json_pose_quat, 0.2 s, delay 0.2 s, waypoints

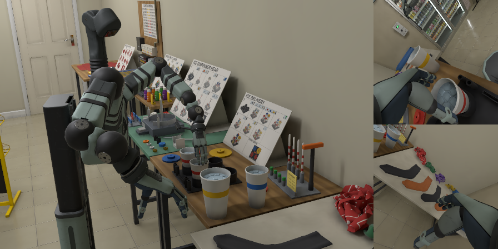R 214 -643 324, 0 0 -100, 100 0 0, 81, tips 13 -10 103, 18 89 104, 3 90 105, -11 90 102. L 410 110 129, -1 -4 -100, -2 100 -4, 81, tips 12 11 103, 18 -86 105, 3 -86 105, -10 -84 103. Base. Camera 186 -1502 813, 11 95 -31, 99 -13 -5
{"right": {"position": [0.214, -0.643, 0.324], "rotation": [0.002, -0.707, -0.707, 0.000], "gripper": 0.081, "thumb": [0.013, -0.010, 0.103], "index": [0.018, 0.089, 0.104], "middle": [0.003, 0.090, 0.105], "ring": [-0.011, 0.090, 0.102]}, "left": {"position": [0.410, 0.110, 0.129], "rotation": [0.005, 0.011, -1.000, 0.018], "gripper": 0.081, "thumb": [0.012, 0.011, 0.103], "index": [0.018, -0.086, 0.105], "middle": [0.003, -0.086, 0.105], "ring": [-0.010, -0.084, 0.103]}, "base": [0.000, 0.000, 0.000]}

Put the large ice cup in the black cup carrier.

{"right": {"position": [0.214, -0.642, 0.324], "rotation": [0.001, -0.707, -0.707, 0.000]}, "left": {"position": [0.410, 0.110, 0.229], "rotation": [0.115, 0.148, -0.972, 0.140], "thumb": [0.012, 0.031, 0.090], "index": [0.018, -0.110, 0.090], "middle": [0.003, -0.111, 0.091], "ring": [-0.010, -0.109, 0.089]}}
